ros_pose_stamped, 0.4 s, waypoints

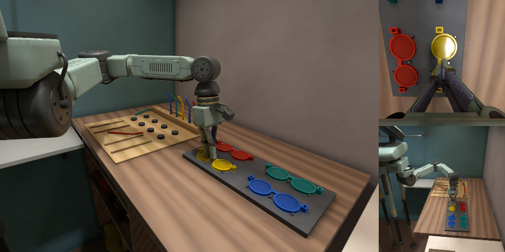R 622 -68 837, 0 -17 -99, -100 4 -1, 0. Base. Camera 207 -403 1135, 64 67 -37, 73 -68 3
pose: {position: {x: 0.6221, y: -0.0680, z: 0.8365}, orientation: {x: 0.691, y: -0.718, z: 0.060, w: 0.057}}
gripper: {position: 0.0000}
base: {forward: 0.0000, left: 0.0000, turn_left: 0.000}

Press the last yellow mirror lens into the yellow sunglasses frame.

pose: {position: {x: 0.6220, y: -0.0691, z: 0.8203}, orientation: {x: 0.690, y: -0.718, z: 0.060, w: 0.067}}
base: {forward: 0.0001, left: 0.0003, turn_left: 0.000}
